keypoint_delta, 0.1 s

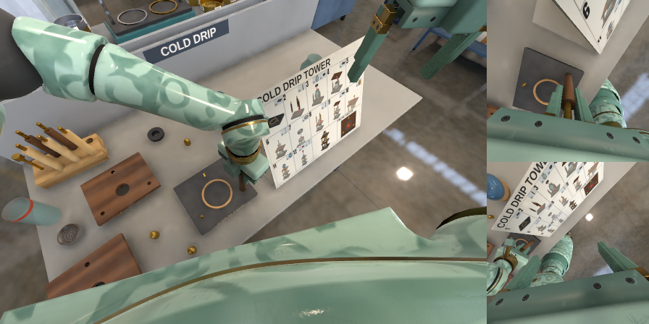R 234 195 263, 0 100 0, 100 0 7, 110. L -1 453 196, 0 100 -1, 73 0 -68, 21. Base. Camera 1295, 0 89 46, 100 0 0

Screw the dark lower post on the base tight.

R500500500 L499500501512501489489501508 B500500500
